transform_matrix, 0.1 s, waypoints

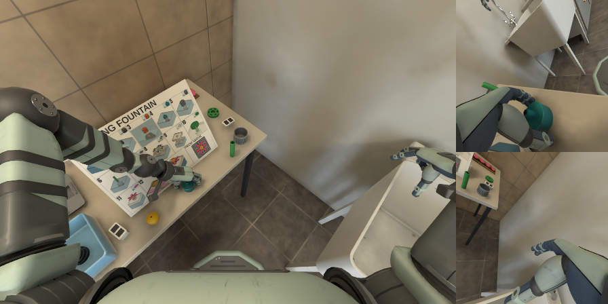R 341 -446 260, 0 0 -100, 100 0 0, 81, tips 13 -11 103, 20 89 104, 5 90 105, -8 34 56. L 416 149 19, 1 1 -100, -26 97 1, 63, tips 12 -2 104, 20 -77 105, 6 -78 105, -9 -34 55. Base. Head 0 57. Camera 124 -1 701, 54 0 -84, 0 -100 0
right matrix: 0.001 1.000 -0.002 0.341 1.000 -0.001 0.002 -0.446 0.002 -0.002 -1.000 0.260; gripper: 0.081; thumb: 0.013 -0.011 0.103; index: 0.020 0.089 0.104; middle: 0.005 0.090 0.105; ring: -0.008 0.034 0.056
left matrix: -0.965 -0.261 0.013 0.416 -0.261 0.965 0.011 0.149 -0.015 0.007 -1.000 0.019; gripper: 0.063; thumb: 0.012 -0.002 0.104; index: 0.020 -0.077 0.105; middle: 0.006 -0.078 0.105; ring: -0.009 -0.034 0.055
base: 0.000 0.000 0.000
head: -0.001 0.998

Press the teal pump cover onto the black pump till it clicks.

right matrix: 0.001 1.000 -0.001 0.341 1.000 -0.001 0.002 -0.446 0.002 -0.001 -1.000 0.260; thumb: 0.013 -0.010 0.103; index: 0.019 0.089 0.104; ring: -0.009 0.034 0.056
left matrix: -0.965 -0.262 0.013 0.416 -0.262 0.965 0.002 0.149 -0.013 -0.001 -1.000 0.019; gripper: 0.038; thumb: 0.012 -0.017 0.104; index: 0.020 -0.063 0.105; middle: 0.006 -0.064 0.105
head: -0.003 0.997
